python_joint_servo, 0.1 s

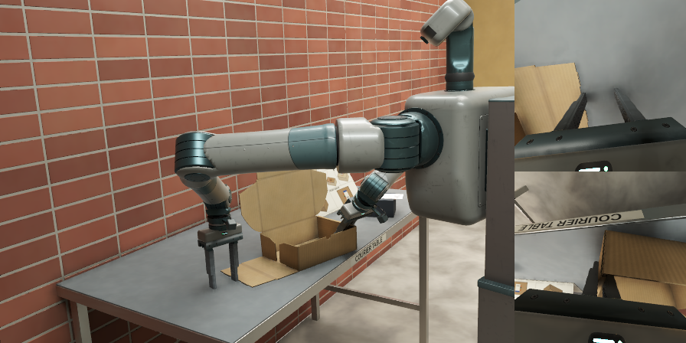R joints 75 33 -112 126 22 -86 109, 573 -139 37, 64 -4 -77, 5 100 -1, 9. L joints 91 46 -121 94 88 -60 45, 608 338 13, 0 0 -100, 5 100 0, 67. Torso joints 733. Base. Camera -583 1151 624, 76 -62 -20, -64 -77 -6
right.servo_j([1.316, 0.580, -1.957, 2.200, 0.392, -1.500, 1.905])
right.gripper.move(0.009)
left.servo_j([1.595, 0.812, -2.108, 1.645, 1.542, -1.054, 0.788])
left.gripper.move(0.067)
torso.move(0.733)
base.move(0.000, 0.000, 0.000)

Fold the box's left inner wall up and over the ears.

right.servo_j([1.315, 0.579, -1.956, 2.201, 0.391, -1.498, 1.907])
right.gripper.move(0.005)
left.servo_j([1.617, 0.819, -2.099, 1.666, 1.554, -1.075, 0.792])
left.gripper.move(0.068)
